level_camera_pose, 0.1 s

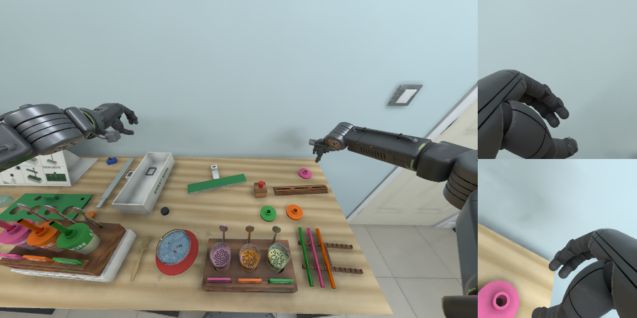R 345 473 524, 0 100 0, 26 0 96, 42, tips 13 12 105, 20 66 105, 5 67 105, -9 34 55, -18 33 50. L -319 253 412, 1 86 52, 1 52 -86, 20, tips 12 -23 105, 20 -56 105, 5 -56 105, -8 -34 56, -18 -33 50. Base. Head 0 43. Camera 600, 0 68 73, 100 0 0
R586618381500600500526500596042t500500500i500500500m500500500r500500500l500500500 L420563353501586552501552414020t500500500i500500500m500500500r500500500l500500500 B500500500 E500500

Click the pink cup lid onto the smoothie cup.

R586623381 L420563353501586552501552414021l501501499
